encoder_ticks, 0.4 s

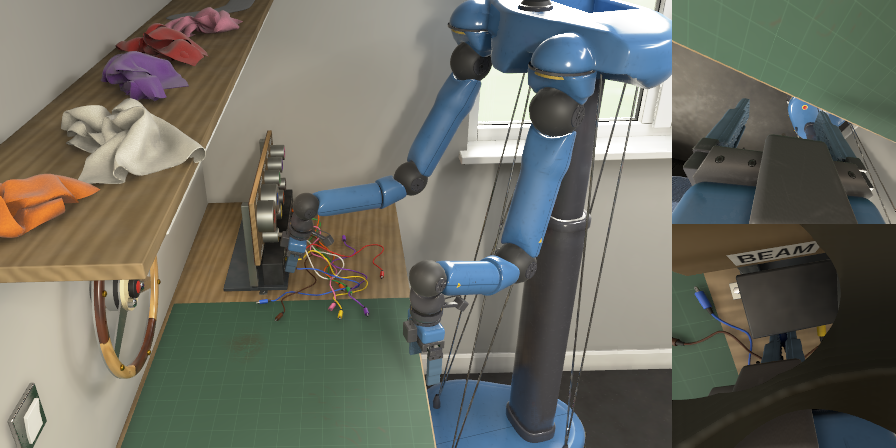R joints -5 23 69 -13 -80 19, 619 -218 907, 22 -20 -95, -25 -96 14, 11. L joints 25 9 105 0 -114 -25, 437 387 982, 0 0 -100, 0 -100 0, 94. Torso joints 801. Base. Camera 887 1444 1958, -21 -85 -48, -97 26 -3
1993,2307,2837,1905,1135,2268,11,2337,2148,3241,2048,755,1759,94,801,0,0,2048

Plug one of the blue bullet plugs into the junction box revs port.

2000,2338,2782,1903,1167,2268,0,2332,2153,3231,2046,757,1763,94,800,0,0,2048
